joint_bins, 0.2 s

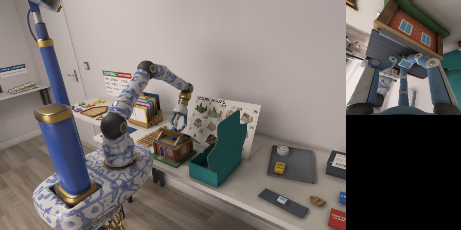R joints -14 53 -17 77 10 88 86, 468 27 942, -60 -5 -80, 1 -100 6, 19, tips 0 -14 145, 16 10 145, -16 10 146. Torso joints 581. Base. Camera -441 -834 1548, 67 64 -38, 66 -75 -10

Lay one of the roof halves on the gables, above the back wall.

131 129 130 128 130 127 124 6 128 128 128 128 128 128 128 128 128 128 128 128 128
